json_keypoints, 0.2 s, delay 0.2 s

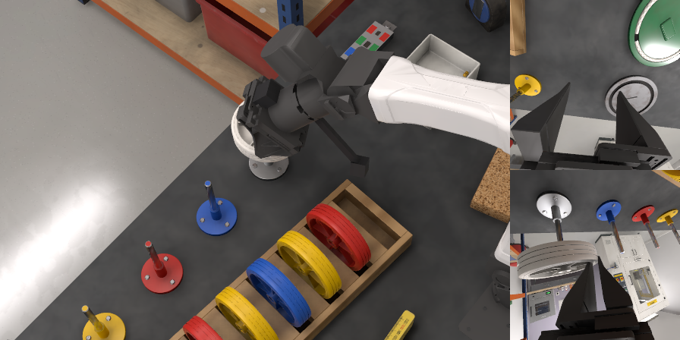R 444 -196 936, 58 40 -71, -48 87 10, 10. L 399 294 915, -4 3 -100, -2 100 3, 75. Camera -11 215 1996, 37 -31 -88, -75 -66 -8
{"right": {"points": [374.6, -244.4, 1021.4, 451.6, -209.4, 935.0, 437.0, -183.0, 938.0]}, "left": {"points": [404.4, 290.3, 1034.4, 398.4, 341.6, 916.2, 399.8, 246.7, 913.1]}}

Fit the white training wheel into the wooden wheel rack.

{"right": {"points": [338.3, -252.0, 1045.0, 406.0, -206.5, 956.4, 396.8, -189.0, 960.7]}}
